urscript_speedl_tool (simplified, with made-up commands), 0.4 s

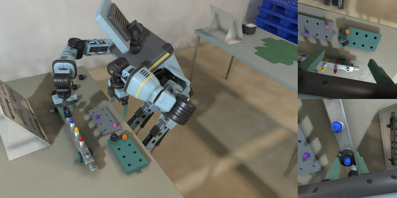R -359 893 1010, 0 100 0, -87 0 -49, 33. L -83 737 900, 0 100 0, 52 -1 -85, 110. Base. Camera 994, 5 60 80, 100 -8 0

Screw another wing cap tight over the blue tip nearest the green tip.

right: speedl(in_tool([0.000, -0.002, 0.001, 0.00, -0.01, 2.04]), a=5)
right: rq_move(194)
left: speedl(in_tool([0.000, 0.000, 0.000, 0.00, 0.00, 0.00]), a=5)
left: rq_move(0)
set_base([0.000, 0.000, 0.000])
